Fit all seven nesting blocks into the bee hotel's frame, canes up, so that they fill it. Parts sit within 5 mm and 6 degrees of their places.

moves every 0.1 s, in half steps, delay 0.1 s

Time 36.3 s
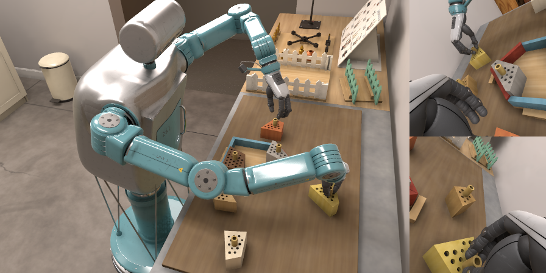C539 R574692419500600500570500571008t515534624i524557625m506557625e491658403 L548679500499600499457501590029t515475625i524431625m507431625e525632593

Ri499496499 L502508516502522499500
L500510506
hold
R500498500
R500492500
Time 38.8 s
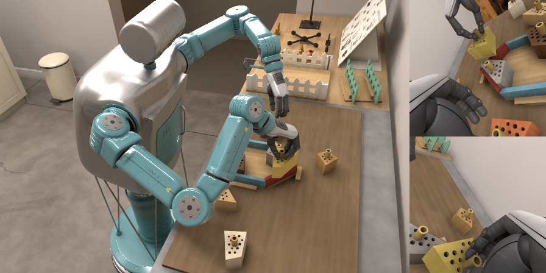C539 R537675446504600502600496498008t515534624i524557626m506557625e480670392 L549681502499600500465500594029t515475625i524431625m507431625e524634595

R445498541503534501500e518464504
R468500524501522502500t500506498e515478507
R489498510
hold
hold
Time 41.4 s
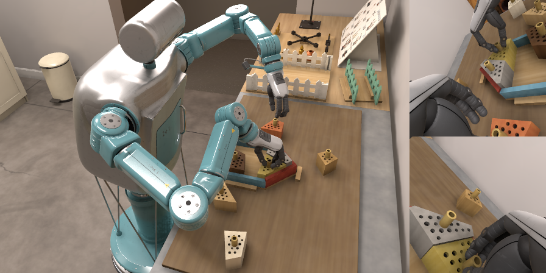C539 R536690448505600503599495485009t515533624i524557626m506557625e478666387 L549681502499600500465500594029t515475625i524431625m507431625e524633595

Rt500498500i500502500m500502500
R500498500t500498500i500503500m500503500
R498488501t500494500i500507500m500507500
R498476501t500491500i500511500m500511500
R500456500t500494500
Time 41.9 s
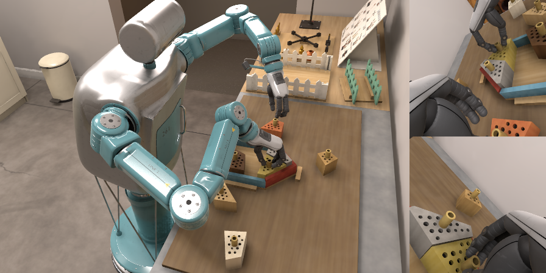C539 R536688448505600503599495485020t515528624i524563626m506563625e479665387 L549681502499600500465500594029t515475625i524431625m507431625e524633595

R504444501500502500500t500501500i500501500m500502500
R525456506500508500500t500501500i500500499m500501500
R551478512499514503500i500499500m500499500
R580492516499520503500i500501500
R600494519499526503500e550466567
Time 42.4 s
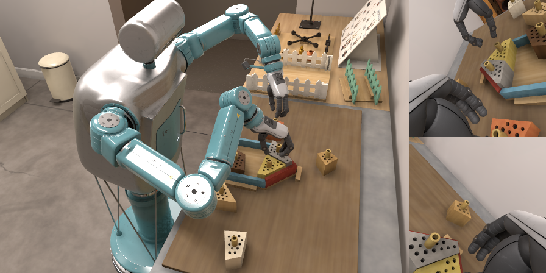C539 R543678449504600502597496477028t515525624i524568625m506569625e486659395 L549681502500600500465500594029t515475625i524431625m507431625e524633595

R607496521499530503500e550446574
R609498520499530503500e547448583
R607502519499528503500e541460596
R602508519499528503500e533456605
R587510518498524501500e522450603
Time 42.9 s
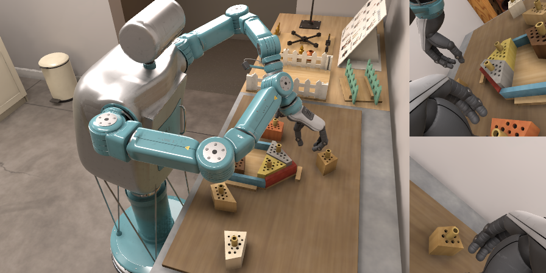C539 R573679455499600500587501451028t515525624i524569626m506568625e498646419 L549681502500600500465500594029t515475625i524431625m507431625e524633595

R570510513499518498500e513458597
R543506506501512497500e506476566
R518502502e501492525
hold
hold
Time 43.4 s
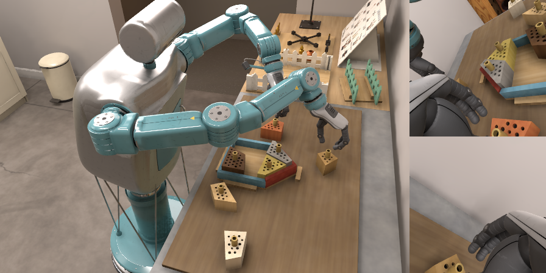C539 R583680457499600500582501443028t515525624i524569626m506568625e500640433 L549681502499600500465500594029t515475625i524431625m507431625e524633595

R500520500499498498500t500501500i500498500m500498500
R502540499t500502500m500499500e501512491
R502546499499500498500t501506499i500496499m500497499e500512494
R502536499t500504500i500495500m500496500e499512496
R498528501t500503500i500495500m500495500
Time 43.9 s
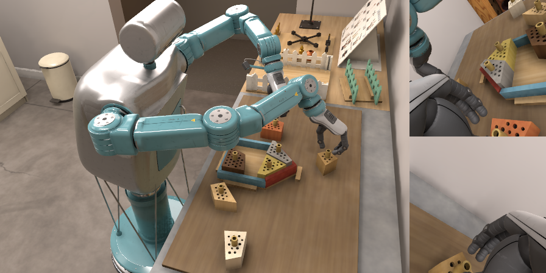C539 R583687457501600500582499443022t515529624i524566625m506566625e500643432 L549681502500600500465500594029t515475625i524431625m507431625e523633595

R500520500t500502500i500496500
R500512500t500503500i500495500m500495500
R500506500i500495500m500495500
Rt500503500i500495500m500495500
Rt500503500i500495500m500495500
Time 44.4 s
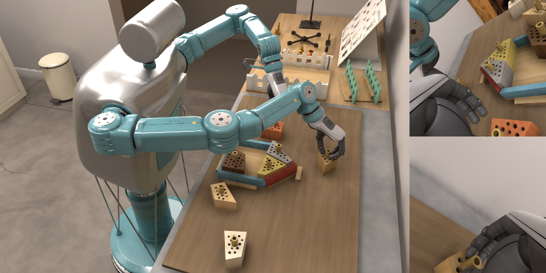C539 R583691457501600500582499443011t515532624i524558626m506558625e500645432 L549681502500600500465500594029t515475625i524431625m507431625e524633595

Rt500499500i500499500m500495500
Rt500503499i499498499m500499499
Rt500507498i499497498m500498498
Rt500506499i499498499m500500499
Rt500506499m500498499
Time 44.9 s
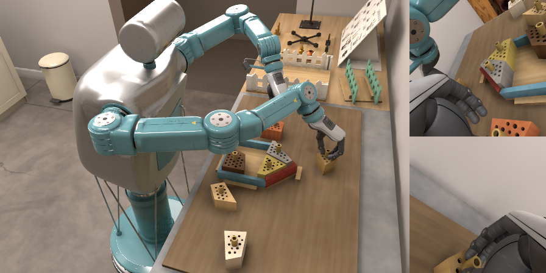C539 R583691457501600500582499443009t515533624i524557625m506557625e500645432 L549681502499600500465500594029t515475625i524431625m507431625e524633595

Ri499497499
hold
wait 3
R500494500
R500484500
R500470500
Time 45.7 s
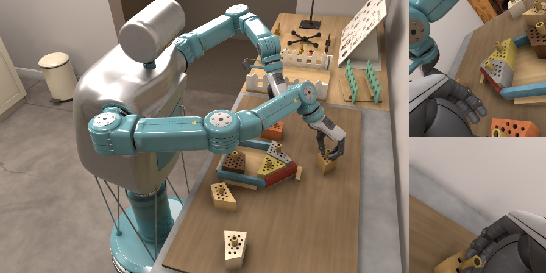C539 R583690457501600500582499443009t515533624i524557625m506557625e500644432 L549681502499600500465500594029t515475625i524431625m507431625e524633595

R500458500
R500450500
R498450501t501506498m500497499
R499468503t501507498i500496499
hold
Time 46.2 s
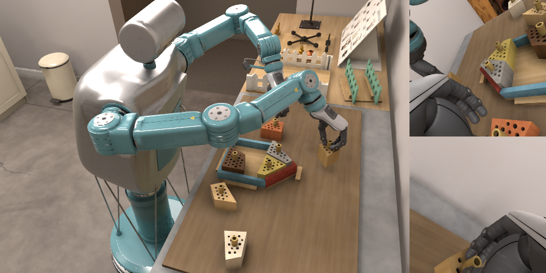C539 R583679457501600500582499443008t515533624i524557625m506557625e499638433 L549681502500600500465500594029t515475625i524431625m507431625e524633595

Ri499496499m500496498
hold
R497500499500498500500
R489494498500486500500
R478488497500472500500e494494436
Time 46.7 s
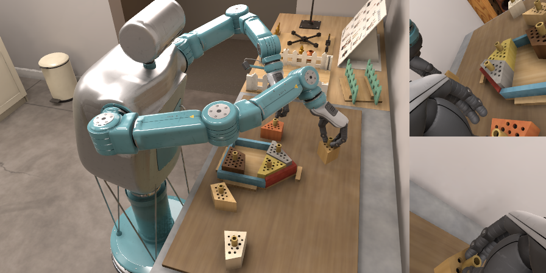C539 R583679457501600500583499445008t515533624i524557626m507557625e499638430 L549681502499600500465500594029t515475625i524431625m507431625e524633595

R464484496500456500500e489488415
R454480495500446500500e478490402
R448476497500440500500e473494408
R448474497501438502500
R450476497501438502500
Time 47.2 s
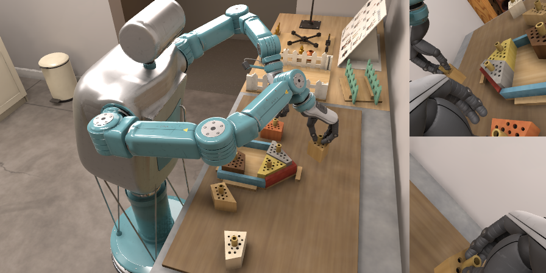C539 R572674456501600499599498486008t515533624i524557626m507557625e494637407 L549681502500600500465500594029t515475625i524431625m507431625e523633595

R450476497500440500500
R450476497502440499500
R450476497501440502500
R450486497501438502500
R450494497501438502500e477512466
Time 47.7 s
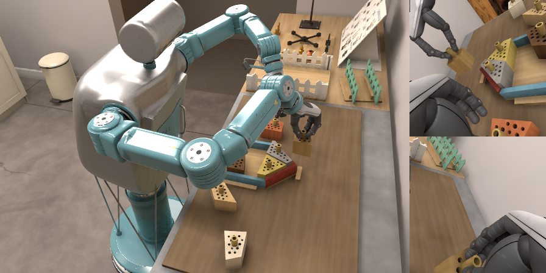C539 R559668455501600500591499540008t515533624i524557626m507557625e487639393 L549681502499600500465500594029t515475625i524431625m507431625e523633595

R452500496503440501500
R452498496502440499500
R450500497500440500500
R450500497500440500500
R452500496500440500500
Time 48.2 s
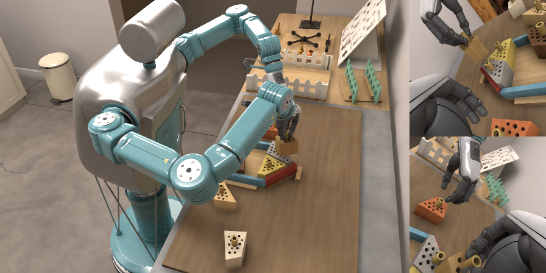C539 R544668454501600501551498586008t515533624i524557626m507557625e482644387 L549681502499600500465500594029t515475625i524431625m507431625e523633595

R452500496501440502500
R450502497501438502500
R450504497500438500500e503506503
R450504497500440500500
R452504496500442500500
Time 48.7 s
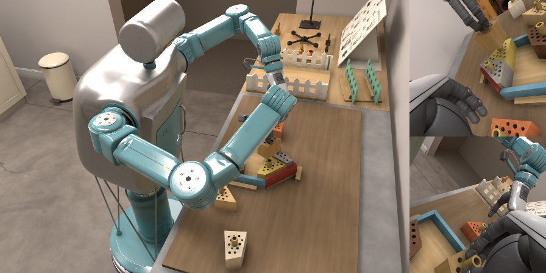C539 R532668453501600502504498600008t515533624i524557626m507557625e483647387 L549681502499600500465500594029t515475625i524431625m507431625e524633595

R461504497500450500500e507498508
R471506497499464503500e504494505
R483516500499480503500t501506498m499498499
R494528500t501505499i500497499
R500528500
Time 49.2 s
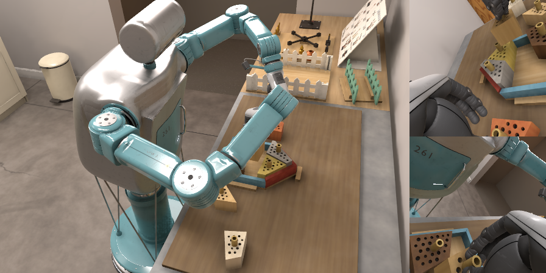C539 R524672452499600502470498595008t515533624i524557626m506557625e483649388 L549681502500600500465500594029t515475625i524431625m507431625e524633595

R500520500
R500512500m500499500
hold
hold
Rm500498499
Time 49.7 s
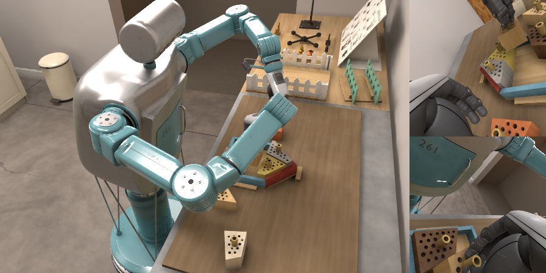C539 R524675452499600502470498595008t516534624i525557626m506557625e483651388 L549681502500600500465500594029t515475625i524431625m507431625e524633595

Ri499496499
R503500501503500497500t501505498
R503502503505498496500
R501504502503498497500t501506498
R500504500
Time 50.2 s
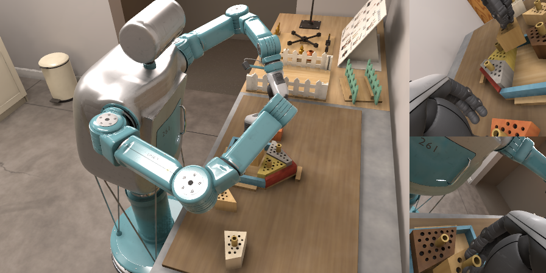C539 R524675453501600504470497595008t516534624i525557626m506557625e483651388 L549681502500600500465500594029t515475625i524431625m507431625e524633595

R500508500
R500512500
R500516500
R500514500i499495498
R500508500t500507498m500497499
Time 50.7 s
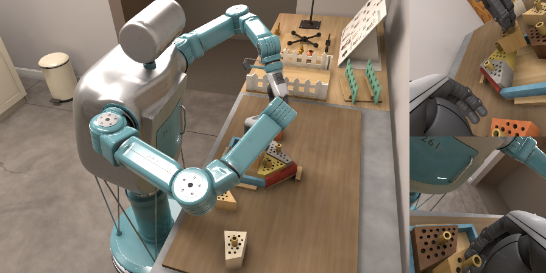C539 R524678453501600504470497595008t516534624i525557626m506557625e482653388 L549681502500600500465500594029t515475625i524431625m507431625e524633595

hold
hold
R500518500501502502500 L500520500t500497500i500503500m500503500
R499534498503504503500 L498538501499500498500t500495499i500502500m500501500
R496540489 L498544501t500491498i499504499m500503499
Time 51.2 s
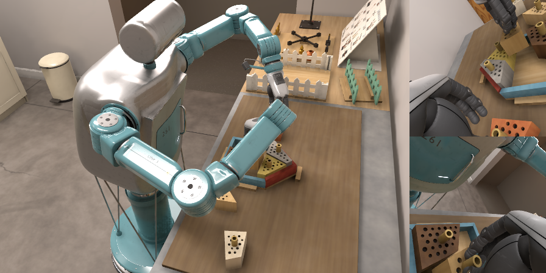C539 R524681453501600504470496595007t515534624i525557625m506556625e481656387 L549684502500600500465500594027t515474625i524432625m507432625e524635595

R495536480 L500538500t500495500i500504500m500504500
R495528480501500502500 L500528500i500505500m500505500
R496518484 L500520500t500499501
R499512490 L500512500t500496500i500505500m500505500
R499508496 L500506500t500495500i500505500m500505500
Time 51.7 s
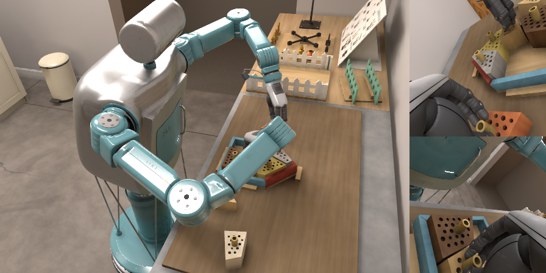C539 R523689449499600505471495596007t515534624i525557625m506556625e478660385 L549691502500600500465500594015t515468625i524438625m507437625e524638595

R499504498 Lt500495500i500505500m500505500
R499500496t501505499i499496499m500498499 Lt500499500i500501500m500501500
Rt500502500i500499500m500499500e499492496 Lt500495498i499502499m500501499
R500500500t500499500i500501500m500501500 Lt501491496i499503498m500503498
R500500500t500499500i500501500m500501500 Lt501491497
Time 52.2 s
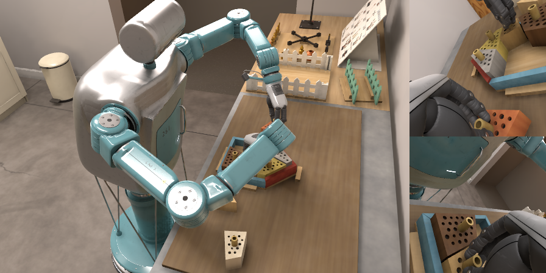C539 R523689448499600505471495596009t515533624i525557626m506557625e478659384 L549692502500600500465500594009t515465624i524441625m507440625e524638595

Rt500498500i500502500m500502500 Li499504499m499504499
Rt500497500i500502500m500503500
R500498500t500494500i500507500m500508500 L500500500
R500488500t500491500i499511499m500514499
R500474500i499510500m500510500
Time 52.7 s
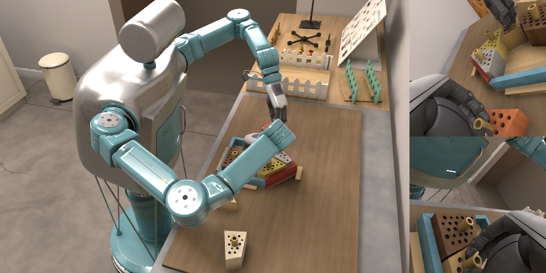C539 R523688448499600505471495596022t515527624i525564625m506565625e478659384 L549692502500600500465501594008t515465624i523441625m506442625e524638595

R500458500t500496500
R500448500
R500462500 L500494500
L500484500
L500470500
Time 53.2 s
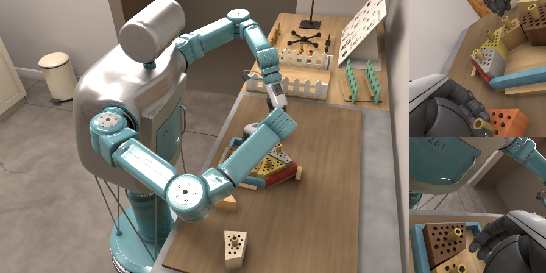C539 R523679448499600505471495596032t515523624i524570626m506571625e479654385 L549691502500600500465500594008t515464624i523441626m506441625e524637595

L500458500
L500448500
L500450500e499478496
L499468498e499478496
L500488500t500493498i500505498e498490501
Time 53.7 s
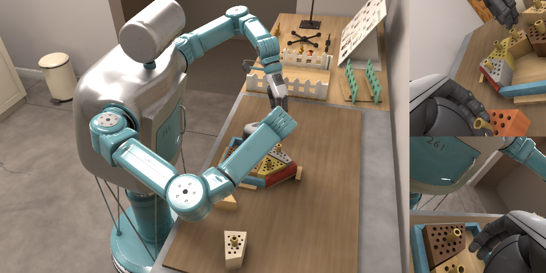C539 R523680448499600505471495596032t515523624i524570626m506571625e479654385 L549680502500600500465500594008t515464624i524441626m506441625e523633595

hold
hold
R494496477500508500500t501502501i500498500m501498500 L493496487500514500500
R486492450500516500500t501503500i500497500 L484492472500530500500
R478490421497524499500t500501500i500499500 L476488457500544500500
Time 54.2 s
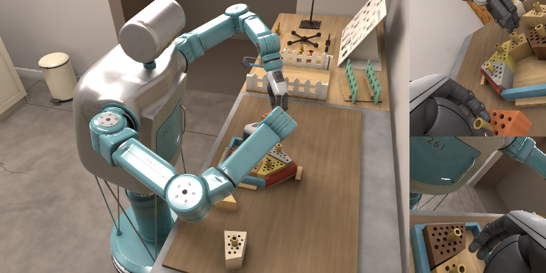C539 R522679445499600505475495597031t515524624i524570626m506570625e475654381 L548679501500600500472501596008t515464624i524441625m506442625e525632593

R472492404497528499500e425490438 L471484449498554501500
R469494396498532501500e416488439 L470482445498560501500
R471496396498532501500e415492447 L468484446498560501500
R471498396498532501500e417494458 L468492446499560503500
R471500396496532501500e420490465 L470496445499560503500
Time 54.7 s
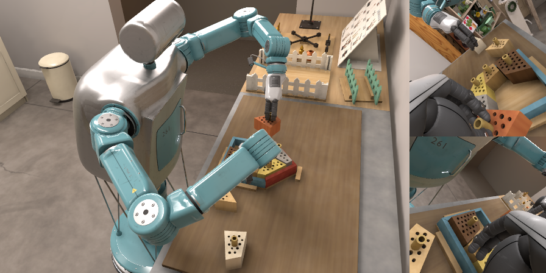C539 R514677416501600503505497600029t515524624i524569626m507569625e454653366 L539675486499600499527502596008t515464624i524441625m506442625e534633578

R471500396496532501500 L469500443498560501500
R471502396498532501500 L470500445498560501500
R471506396499530503500 L470500445499560503500
R472506397497530503500 L470500447499558503500e513508406
R476508415496526501500 L473500454500548500500e506502417
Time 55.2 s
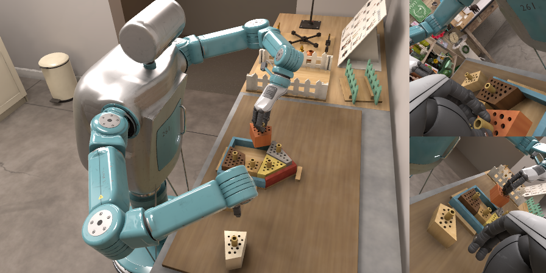C539 R507678391501600501531499595029t515524624i524569626m507569625e434650361 L532675472496600499570504571008t515464624i524441625m506442625e540636554

R482506437498520501500 L480500467500536500500e502500434
R490504467498510501500 L490500483500520500500
R498502488
hold
R501500502500500500500 L501500502500500500500
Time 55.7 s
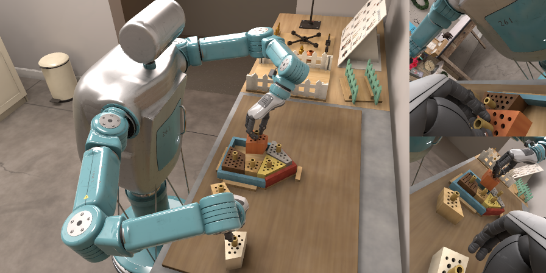C539 R504679380500600500542500591029t515524624i524569626m507569625e429649360 L528675466496600500584504554008t515464624i524441625m506442625e540636545

hold
hold
L500500500498494501500
L500500500497490499500
L500502500
L500504500
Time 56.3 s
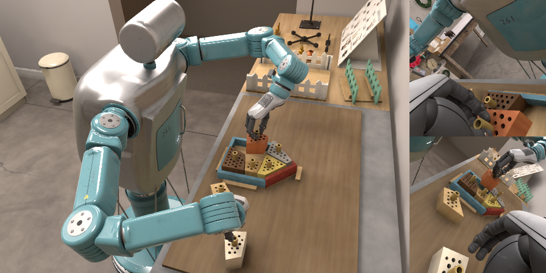C539 R504679380500600500542500591029t515524624i524569626m507569625e429649360 L528675466496600498582504557008t515464624i524441625m506442625e540636547

L500510500
L500516500
L500518500
L500518500
hold
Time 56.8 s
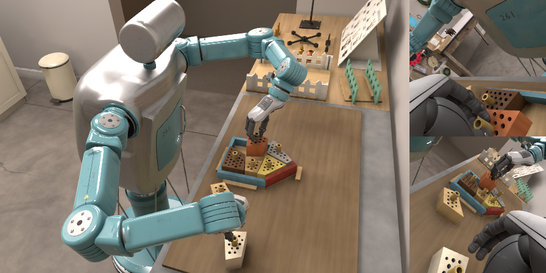C539 R504679380500600500542500591029t515524624i524569626m507569625e429650360 L528679466496600498582504557008t515464624i524441625m506442625e540639547

hold
L500500500
hold
R500504500t500502500i500497500m500497500 L500502500500498500500
R499520498m500499500 L499516496
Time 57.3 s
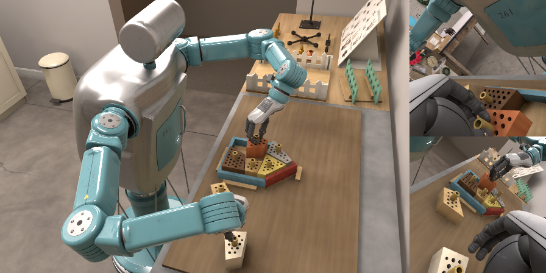C539 R504680380500600500542500591029t515524624i524569626m507568625e429650360 L528680466496600498582504558008t515464624i524441625m506442625e540639547

R499536498t501506499i499496499m499497499 L499530490
R499542498t500504500i500495500m500496500 L497538486
R500538500t500504500i500495500m500495500 L497536486e499512492
R498528501i500496500 L495528487
R498520501t500503500i500494500m500495500 L496518489
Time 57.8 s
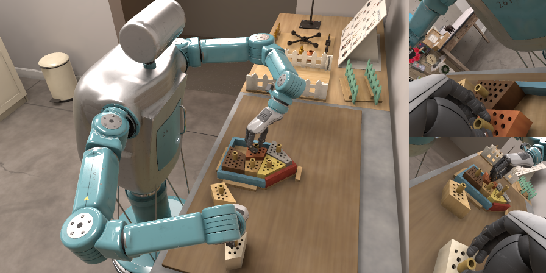C539 R504689380500600500542500591017t515530624i524562626m507563625e428652360 L527688463496600498581504558008t515464624i524442625m506442625e540643545

R500512500t500503500i500495500m500495500 L497512492
Rt500504500i500495500m500495500 L500508494
R500502500t500504500i500494499m500495500
Rt500501500i500498500m500499500 L499502496t501495499i499504499
Rt500505499i499498499m500498499 L499500498t500498500i499501500m500501500
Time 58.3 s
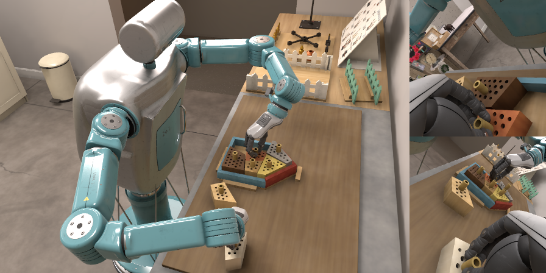C539 R504690380500600500542500591009t515532625i524556626m507557626e427652360 L527690462497600498581504558008t515464624i524442625m506442625e540644544

Rt501508497i499497498m499498498 Lt500501500i500499500m500499500
Li500498500m500498500
Rt501509498i499495499m500496499 Lt500502500i500498500m500497500
Lt500502500i500497500m500497500
Rm500496499 L500496500t500506500i500495500m500494500
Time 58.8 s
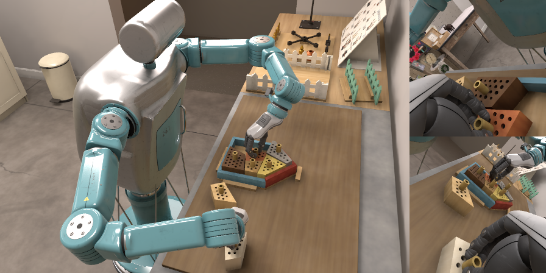C539 R504690380500600500542500591008t515533624i524556626m507557625e427652360 L527690462497600498582504558013t515467625i524439625m506439625e540644543

L500488500t500510500i500491500m500491500
L500474500
L500456500
R500500500 L500446500m501498500
R500494500 L500460500e498474501
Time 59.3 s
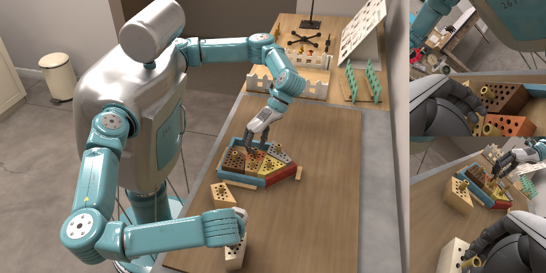C539 R504690380500600500542500591008t515533624i524556626m506557625e427652360 L527682462497600498581504558031t515476624i524430625m506430625e540640543

R500486500 L500486500500500500500
R500470500
R500458500
R500448500
R500450500
